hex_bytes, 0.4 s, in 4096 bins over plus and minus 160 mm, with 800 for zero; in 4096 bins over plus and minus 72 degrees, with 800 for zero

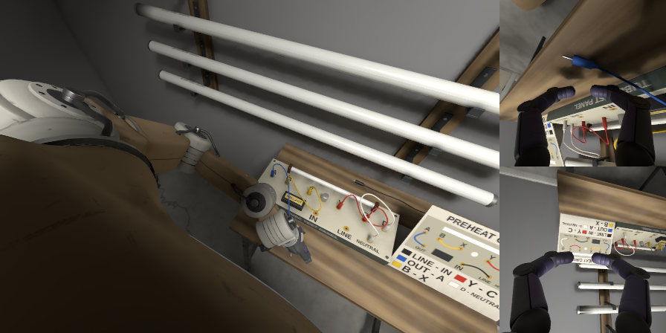R 478 438 -98, 23 76 60, -93 0 36, 25, tips 0 -21 130, 0 21 131. L 158 663 214, 44 88 16, -33 -1 94, 21, tips 0 19 130, 0 -18 131. Base. Head 46 53. Camera 1448, 0 80 60, 100 0 0

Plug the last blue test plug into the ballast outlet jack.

800800800800800800CD080080080080080080080C7FF7AC9387FEA39D66800800800800800800800800800800800
